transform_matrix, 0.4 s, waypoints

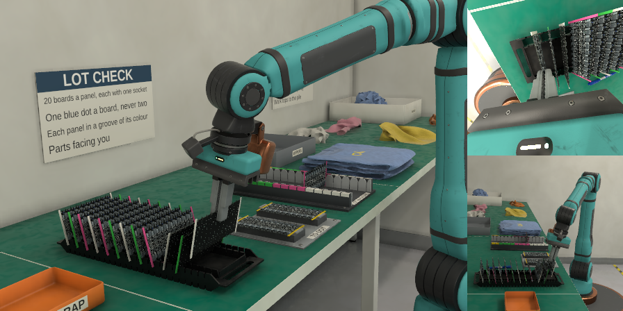R 201 573 118, 20 6 -98, 92 32 21, 4. Camera -524 1111 407, 77 -61 -20, -63 -78 -3
matrix: -0.325 0.925 0.197 0.201 0.946 0.319 0.064 0.573 -0.003 0.207 -0.978 0.118; gripper: 0.004

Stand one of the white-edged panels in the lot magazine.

matrix: -0.644 0.755 0.119 0.213 0.763 0.646 0.031 0.507 -0.053 0.111 -0.992 0.176; gripper: 0.000
